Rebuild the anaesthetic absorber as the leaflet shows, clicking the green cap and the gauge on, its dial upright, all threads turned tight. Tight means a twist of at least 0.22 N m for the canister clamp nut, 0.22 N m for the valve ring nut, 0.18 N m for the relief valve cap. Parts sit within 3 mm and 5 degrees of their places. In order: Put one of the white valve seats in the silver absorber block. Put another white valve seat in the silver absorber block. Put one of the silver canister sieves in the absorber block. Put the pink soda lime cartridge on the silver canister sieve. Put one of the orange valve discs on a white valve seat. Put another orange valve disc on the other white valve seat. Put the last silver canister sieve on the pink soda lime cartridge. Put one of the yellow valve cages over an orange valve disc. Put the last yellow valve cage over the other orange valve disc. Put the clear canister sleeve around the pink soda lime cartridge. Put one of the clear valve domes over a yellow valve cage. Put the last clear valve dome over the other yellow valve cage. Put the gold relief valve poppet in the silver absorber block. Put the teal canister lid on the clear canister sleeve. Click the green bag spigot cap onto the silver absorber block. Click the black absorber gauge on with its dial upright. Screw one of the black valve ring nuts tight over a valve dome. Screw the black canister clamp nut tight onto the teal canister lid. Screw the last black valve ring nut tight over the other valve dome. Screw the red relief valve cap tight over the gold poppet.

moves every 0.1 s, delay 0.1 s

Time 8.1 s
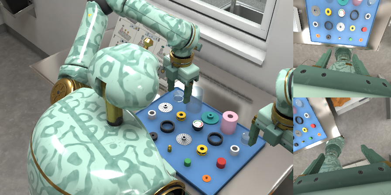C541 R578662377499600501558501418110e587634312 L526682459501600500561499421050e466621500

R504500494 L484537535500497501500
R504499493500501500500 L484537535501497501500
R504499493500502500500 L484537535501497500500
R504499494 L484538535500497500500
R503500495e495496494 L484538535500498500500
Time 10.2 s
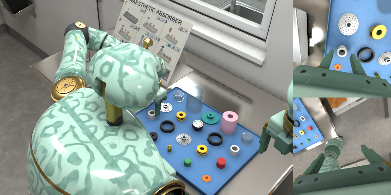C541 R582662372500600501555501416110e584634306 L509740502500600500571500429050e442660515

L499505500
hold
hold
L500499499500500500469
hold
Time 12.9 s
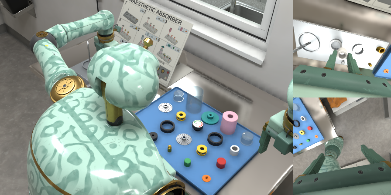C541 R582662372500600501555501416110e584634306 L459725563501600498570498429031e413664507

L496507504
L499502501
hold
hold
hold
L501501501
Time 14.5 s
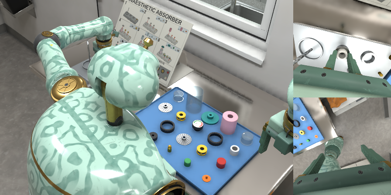C541 R582662372500600501555501416110e584634306 L458733565500600500570500429031e415665508

L500501499
hold
hold
L499501500500500500515
hold
L500500500
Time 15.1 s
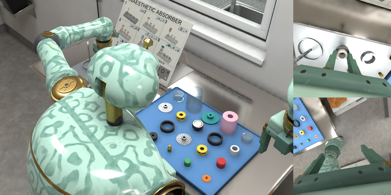C541 R582662372500600501555501416110e584634306 L458734565500600500570500429046e415665508

hold
L500496500
L500487499
L505479495500500500504
L520482483
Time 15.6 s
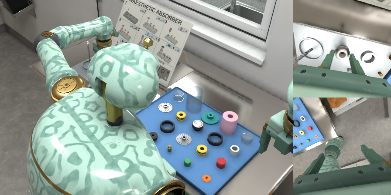C541 R582662372500600501555501416110e584634306 L458730565500600500570500429046e414665507

L533490471
L540495465
L542498464
L541500464499500499500
L541501464
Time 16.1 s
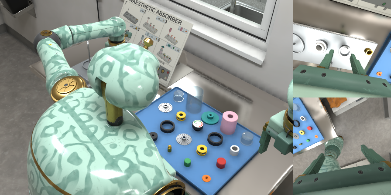C541 R582662372500600501555501416110e584634306 L477726549500600501570501429050e417664509

L541501464e521494509
L541501464e524491509
L541501464
L541502464
L541502465
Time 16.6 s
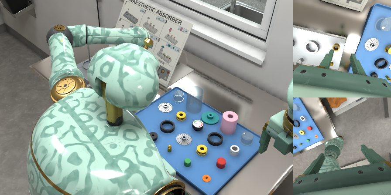C541 R582662372500600501555501416110e584634306 L500726529500600500570500429050e431660513

L541501465
L540501464
L540501464
L541501465e544492499
L541501465
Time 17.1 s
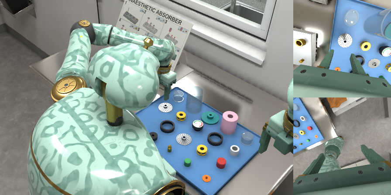C541 R582662372500600501555501416110e584634306 L522727509500600500570500429050e454657515

L540501465
L540501465
L541501465
L541501465
L541501465
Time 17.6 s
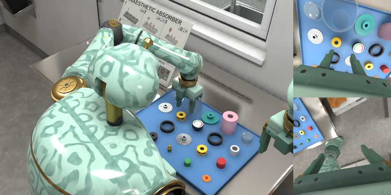C541 R582662372500600501555501416110e584634306 L545728490500600500570500429050e480655509

L541501465
L540501465
L540501465
L541503466
L541505466
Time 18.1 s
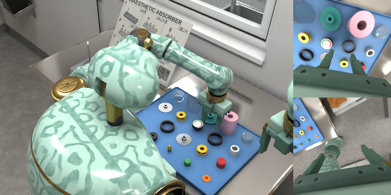C541 R582662372500600501555501416110e584634306 L567729470500600499570500429050e504658493

L539507468
L533509472
L522510482
L512510492501500498500
L504506498
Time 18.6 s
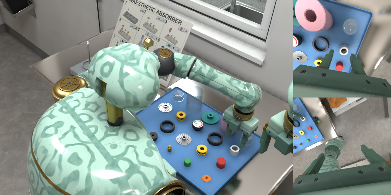C541 R582662372500600501555501416110e584634306 L584734455500600499570499429050e517664477

hold
hold
hold
hold
L500501501
L498508500
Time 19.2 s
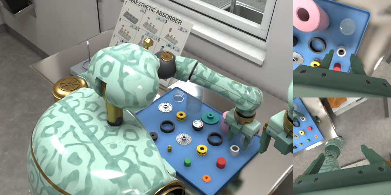C541 R582662372500600501555501416110e584634306 L585735455501600500571499429050e517665477

L496516499
L497516499
L499511499
L499506499
hold
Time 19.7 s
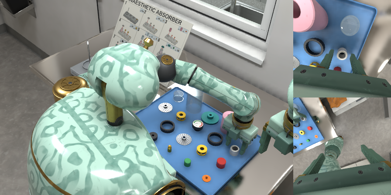C541 R582662372500600501555501416110e584634306 L584742455501600500571499429050e517668477

hold
L500499500500500500469
hold
hold
hold
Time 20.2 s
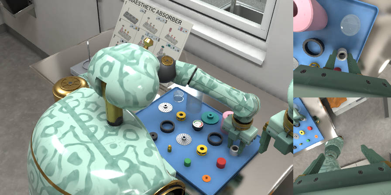C541 R582662372500600501555501416110e584634306 L584742455501600500571499429031e517669477

hold
hold
L497488502
L492477507e493481512
L480472516e484476524
L469473525e473475534
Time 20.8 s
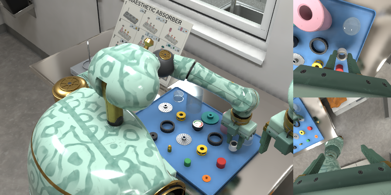C541 R582662372500600501555501416110e584634306 L580734458502600500570499429031e513662483

L462479531
L459486534
L458491535
L457495535
L457496536
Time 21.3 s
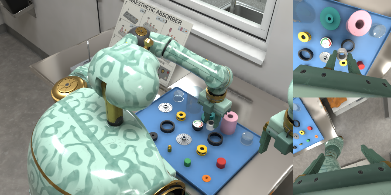C541 R582662372499600501555501416110e584635306 L558727477502600500570499429031e491654502

L457497535
L458498535
L457498536
L457498536
L457498536
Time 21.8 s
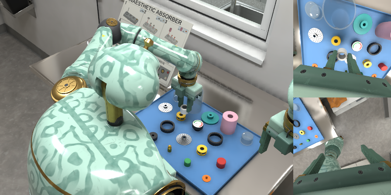C541 R582662372499600501555501416110e584635306 L536725496502600500570499429031e466654513

L457498536
L458497536
L458497535
L457498535
L457498536
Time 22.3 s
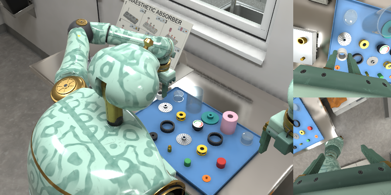C541 R582662372500600501555501416110e584635306 L513724516502600500570499429031e440658515

L458498536
L458498536
L457498536
L457499536
L458501535
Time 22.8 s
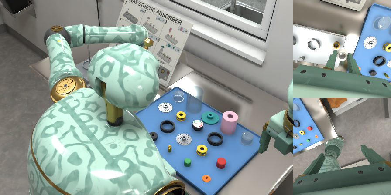C541 R582662372500600501555501416110e584635306 L490723536502600500570499429031e421662510

L460504534
L464507530
L475509521
L486509511
L494505505
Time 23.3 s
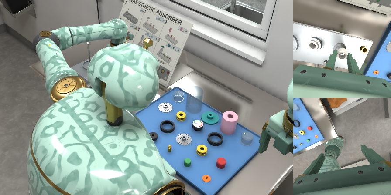C541 R582662372500600501555501416110e584635306 L474727549502600500570499429031e414665507

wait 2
L500500499
hold
L500502499
L500503499
L500504499
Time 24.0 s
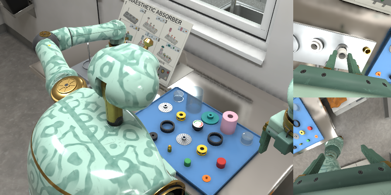C541 R582662372500600501555501416110e584634306 L474728550501600500570499429031e414665507

L500505499
L500505499
L500505500
L500505500
L499505500
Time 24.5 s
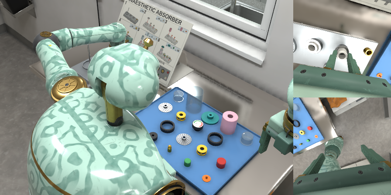C541 R582662372500600501555501416110e584634306 L474731549501600500570499429031e414665508

L499505500
L500505500
L500504499
hold
hold
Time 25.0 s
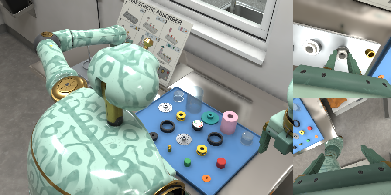C541 R582662372500600501555501416110e584634306 L474733549501600501570499429031e415665508

L499501500500500500515
hold
hold
hold
hold
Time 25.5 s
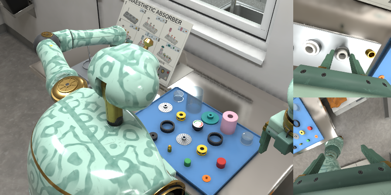C541 R582662372500600501555501416110e584635306 L474734549501600501570499429046e415666508

L500492499
L501481499500499500490
L514479491503500497500
L532487480508500492500
L544495472511500488500
